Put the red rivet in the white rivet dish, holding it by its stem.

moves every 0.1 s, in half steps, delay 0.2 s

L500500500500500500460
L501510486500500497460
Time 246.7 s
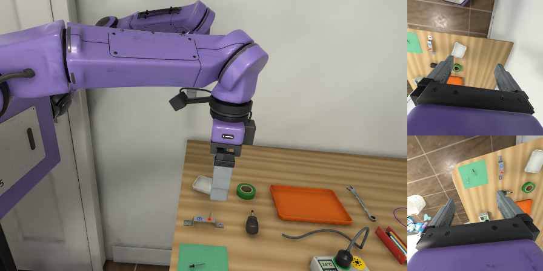C527 R513575351500600500507500600094e434526324 L496568449500600500507500600094e423533485

L506526464499502493460
L511548436498504486466
L515564413497506481500
L518574398496508477500e526520499
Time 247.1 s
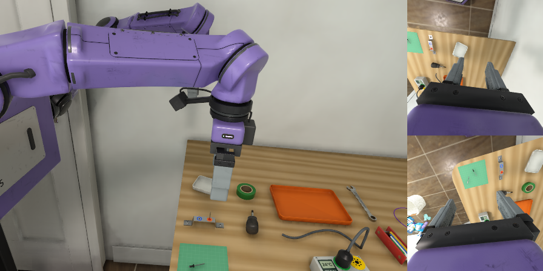C527 R513575351500600500507500600094e434526324 L497570446503600500507500600036e424534485

L518580392495508475500e532520491
L519580389495510475500e535518486
L519580389495510475500e539512478
L519580389495508475500e542510469
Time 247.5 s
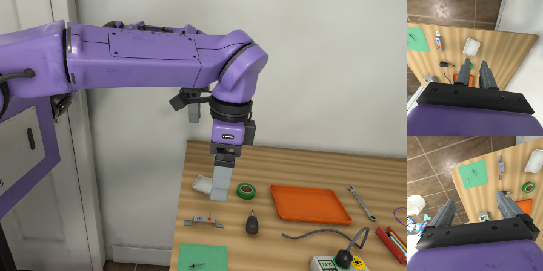C527 R513575351500600500507500600094e434526324 L500583429515599498511500599025e428536485

L520580388495508475500e544506462
L520582391495508475500e549510456
L523582391494508474500
L524586395494508474500
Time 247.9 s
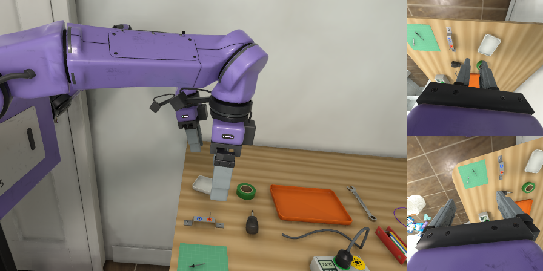C527 R513575351500600500507500600094e434526324 L503597410528596495516500599025e435538479

L528590400495510475500
L529586414495510478500e552524440
L529576433494508481500e543528452
L526558457495504485500e531526468
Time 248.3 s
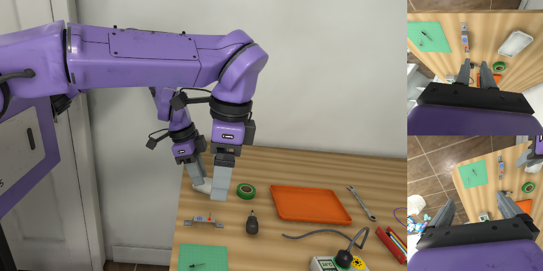C527 R513575351500600500507500600094e434526324 L508611393541591491521500598025e444539469

L520542477498504488500
L513526491499502493500
hold
hold
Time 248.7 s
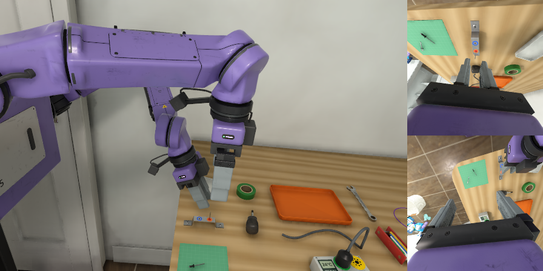C527 R513576351500600500507500600094e434526324 L512621385547587489524500597025e450543462

hold
L502502499
L510522497
L522542495
L525548495
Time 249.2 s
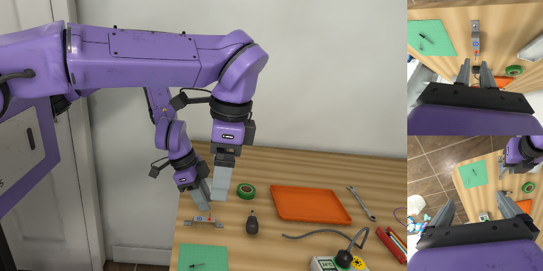C527 R513575351500600500507500600094e434526324 L512622385548587488524500597025e451544461

L520538496
L512520498
hold
hold
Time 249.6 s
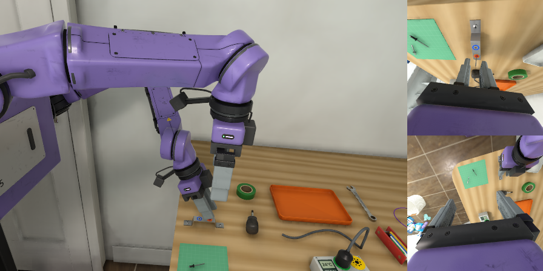C527 R513576351500600500507500600094e434526324 L516629384548587488524500597025e453547459

L499500498499500498476
hold
hold
hold
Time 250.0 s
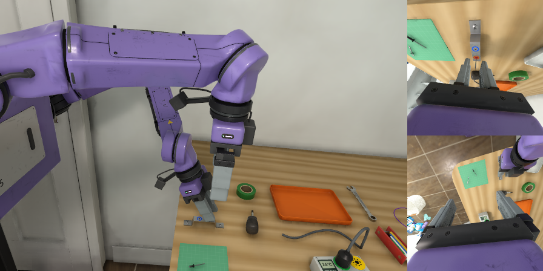C527 R513575351500600500507500600094e434526324 L517630384548587488524500597017e454548458

hold
hold
L499480498e497498505
L500460500500500503500e492490509
L498448510502500509500e489486512
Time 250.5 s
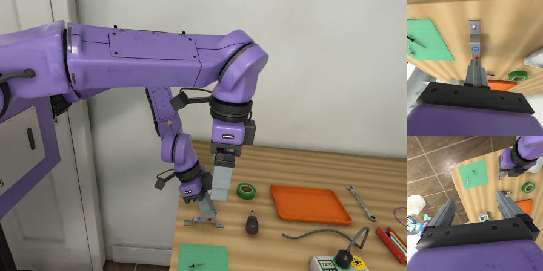C527 R513575351500600500507500600094e434526324 L517630384549586488524500597001e454548458

L498452525506500519500e489488515
L497468558509500532500e489500528
L499482588509500542500e490510538
L498494609511500546500e490516540
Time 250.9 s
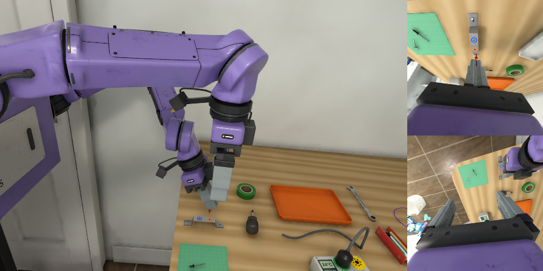C527 R513575351500600500507500600094e434526324 L516622387543590490524500597001e452546460

L498504618512500548500e493520535
L496512619512500548500e500526524
L495518617512500548500
L496528606512500545500
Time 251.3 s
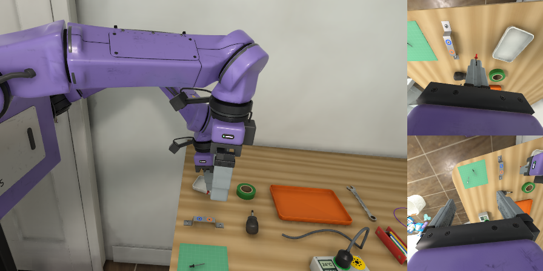C527 R513575351500600500507500600094e434526324 L516621404519598495524500597001e450548466

L496536590511500543500
L496540566510500536500
L495536544508500528500
L497522521506500516500
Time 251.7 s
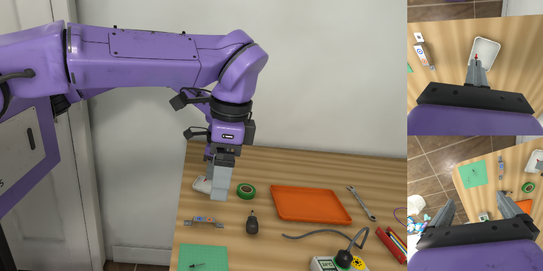C527 R513575351500600500507500600094e434526324 L515626422493600501524501597001e451552468

hold
L500502503
hold
hold
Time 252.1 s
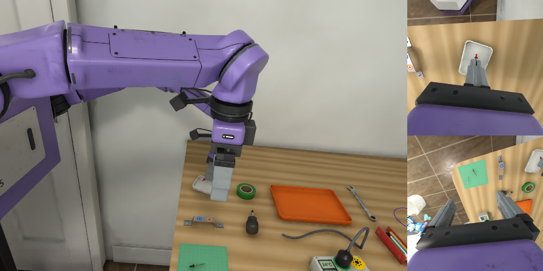C527 R513575351500600500507500600094e434526324 L515630426483598504524500597001e454555465

L500512500
L500524500
L500526500
L500520500
hold
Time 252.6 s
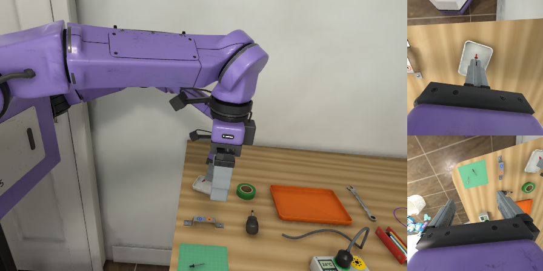C527 R513575351500600500507500600094e434526324 L515631426483598504524500597001e454556465

hold
hold
L500500500500500500517
hold
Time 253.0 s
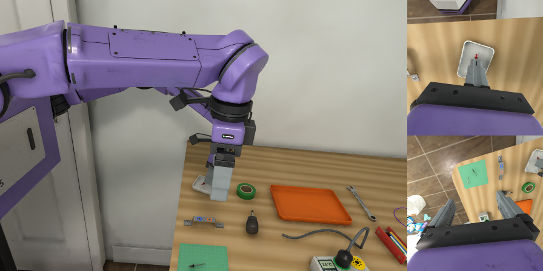C527 R513575351500600500507500600094e434526324 L515634426483598504524500597001e455557464

L500500500
hold
L497488500e497498505
L497466500e495492507
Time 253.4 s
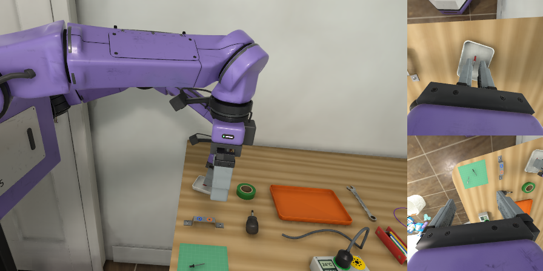C527 R513575351500600500507500600094e434526324 L515634426483598504524500597018e455557464

L491432502500500500540
L483400504500500500540
L470384508500500500540
L461384510500500500536e462444527
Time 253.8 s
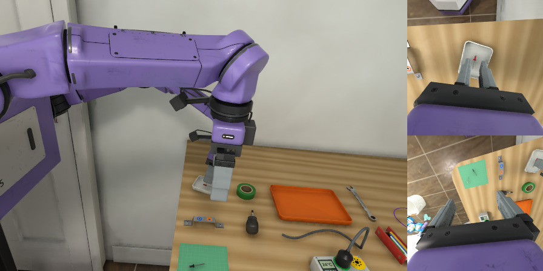C527 R513576351500600500507500600094e434526324 L515629426483598504524500597038e454556465

L464408510e468460524
L477446507
R500500500
hold
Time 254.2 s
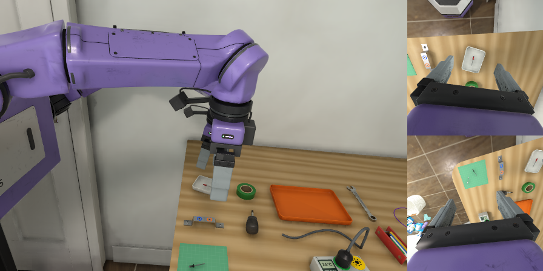C527 R513575351500600500507500600094e434526324 L509610427484599504524500597094e448546470

hold
hold
hold
hold
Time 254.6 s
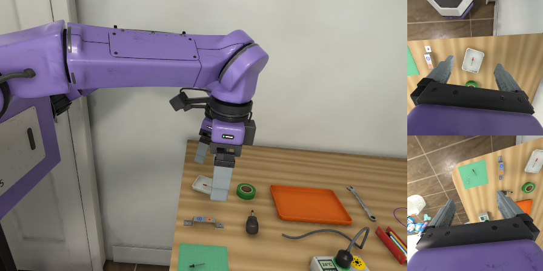C527 R513576351500600500507500600094e434526324 L508608427483598504524500597094e447545470

hold
hold
hold
hold
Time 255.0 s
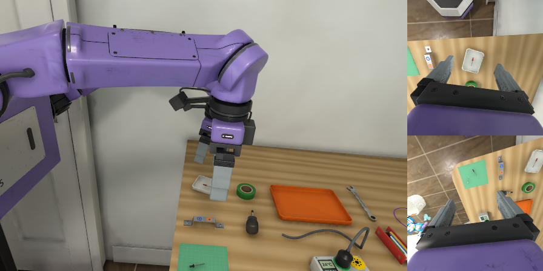C527 R513575351500600500507500600094e434526324 L508608428483598504524500597094e447545470

hold
hold
hold
hold
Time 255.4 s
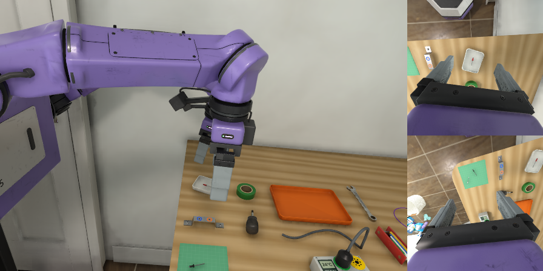C527 R513575351500600500507500600094e434526324 L508608428483598504524500597094e447545470

done
